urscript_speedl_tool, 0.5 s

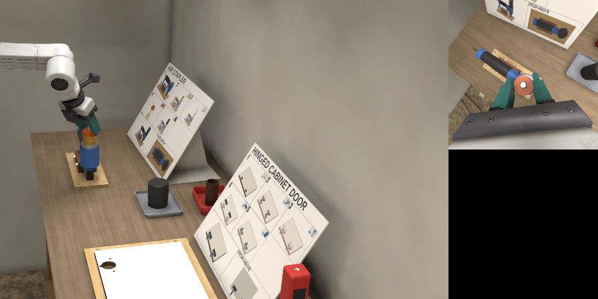R -343 730 1797, 26 85 47, 88 0 -48, 39. Base. Camera 909, 3 39 92, 100 -7 0

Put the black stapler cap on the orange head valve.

speedl(in_tool([0.000, 0.000, 0.000, 0.00, 0.00, 0.00]), a=5)
rq_move(109)
set_base([0.000, 0.000, 0.000])
